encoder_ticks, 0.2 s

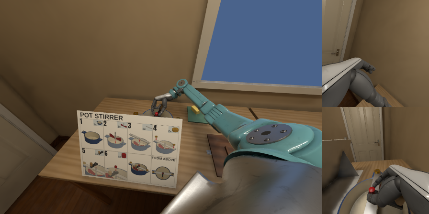R joints 41 44 -12 59 100 -88 -24, 496 -341 107, -33 65 -68, 88 47 3, 11, tips 15 28 124, 15 65 125, 7 43 68. L joints 80 37 -20 103 71 -83 80, 531 160 523, 18 -88 -45, -98 -18 -3, 96, tips 15 12 123, 21 -106 124, 4 -106 125. Torso joints 357. Base. Head -40 40. Camera 116 -55 553, 58 -49 -64, -64 -76 0
2514,2543,1911,2718,3185,1044,1778,11,15,28,124,15,65,125,7,43,68,2960,2469,1822,3219,2861,1106,2960,96,15,12,123,21,-106,124,4,-106,125,357,0,0,2048,1592,2504

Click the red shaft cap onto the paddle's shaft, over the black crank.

2517,2551,1914,2741,3186,1040,1802,11,15,29,124,15,64,125,7,43,72,2960,2469,1822,3219,2861,1106,2960,96,15,12,123,21,-106,124,4,-106,125,358,0,0,2048,1592,2504
